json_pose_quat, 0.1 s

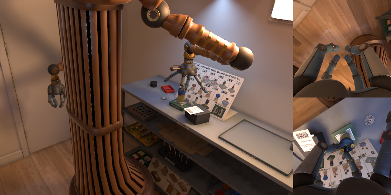R 494 -142 949, 0 0 -100, 94 34 0, 22, tips 0 -21 179, 146 0 157, 0 21 179, -146 0 158. L -115 559 702, 0 0 -100, 99 17 0, 30, tips 0 25 179, 24 0 179, 0 -25 179, -25 0 179. Base. Camera -652 -1023 1589, 60 66 -45, 76 -65 5
{"right": {"position": [0.494, -0.142, 0.949], "rotation": [0.002, -0.574, -0.819, 0.001], "gripper": 0.022, "thumb": [0.000, -0.021, 0.179], "index": [0.146, 0.000, 0.157], "middle": [0.000, 0.021, 0.179], "ring": [-0.146, 0.000, 0.158]}, "left": {"position": [-0.115, 0.559, 0.702], "rotation": [0.001, -0.643, -0.766, 0.000], "gripper": 0.030, "thumb": [0.000, 0.025, 0.179], "index": [0.024, 0.000, 0.179], "middle": [0.000, -0.025, 0.179], "ring": [-0.025, 0.000, 0.179]}, "base": [0.000, 0.000, 0.000]}

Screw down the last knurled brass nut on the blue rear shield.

{"right": {"position": [0.495, -0.142, 0.945], "rotation": [0.002, -0.576, -0.817, 0.000]}, "left": {"position": [-0.115, 0.559, 0.701], "index": [0.025, 0.000, 0.179], "middle": [0.000, -0.024, 0.179], "ring": [-0.024, 0.000, 0.179]}}
